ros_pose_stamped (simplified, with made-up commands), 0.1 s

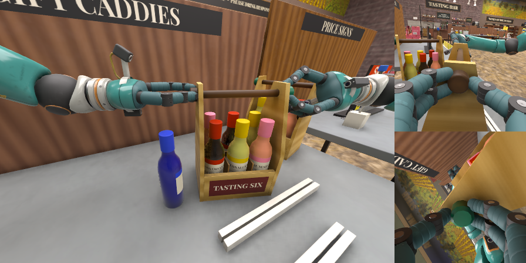R 451 -275 246, 10 99 0, -56 6 -83, 19, tips 0 -18 145, 12 17 146, -12 20 146. L 470 -58 245, -10 -100 -2, -100 10 2, 17, tips 0 18 144, 12 -17 145, -12 -17 146. Base. Head -11 26. Camera 198 -18 294, 88 -18 -43, -20 -98 0
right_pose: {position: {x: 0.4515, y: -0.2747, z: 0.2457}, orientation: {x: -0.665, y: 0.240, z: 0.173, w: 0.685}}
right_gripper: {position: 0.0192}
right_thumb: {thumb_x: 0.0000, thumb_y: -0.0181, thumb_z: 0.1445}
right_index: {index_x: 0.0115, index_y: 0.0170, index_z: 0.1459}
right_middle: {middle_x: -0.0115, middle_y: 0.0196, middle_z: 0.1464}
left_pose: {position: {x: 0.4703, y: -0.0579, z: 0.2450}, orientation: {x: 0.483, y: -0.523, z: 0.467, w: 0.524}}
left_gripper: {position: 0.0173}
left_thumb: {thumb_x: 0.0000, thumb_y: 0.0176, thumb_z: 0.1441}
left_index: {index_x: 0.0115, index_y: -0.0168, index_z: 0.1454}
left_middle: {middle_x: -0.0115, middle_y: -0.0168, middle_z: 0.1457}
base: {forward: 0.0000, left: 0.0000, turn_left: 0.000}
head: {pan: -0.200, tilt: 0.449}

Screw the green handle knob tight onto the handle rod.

right_pose: {position: {x: 0.4515, y: -0.2747, z: 0.2457}, orientation: {x: -0.667, y: 0.237, z: 0.169, w: 0.686}}
right_gripper: {position: 0.0046}
right_thumb: {thumb_x: 0.0000, thumb_y: -0.0031, thumb_z: 0.1385}
right_index: {index_x: 0.0115, index_y: 0.0060, index_z: 0.1419}
right_middle: {middle_x: -0.0115, middle_y: 0.0056, middle_z: 0.1414}
left_pose: {position: {x: 0.4704, y: -0.0579, z: 0.2451}, orientation: {x: 0.481, y: -0.525, z: 0.470, w: 0.521}}
left_gripper: {position: 0.0023}
left_thumb: {thumb_x: 0.0000, thumb_y: 0.0017, thumb_z: 0.1382}
left_index: {index_x: 0.0115, index_y: -0.0038, index_z: 0.1405}
left_middle: {middle_x: -0.0115, middle_y: -0.0007, middle_z: 0.1387}
base: {forward: 0.0000, left: 0.0001, turn_left: 0.000}
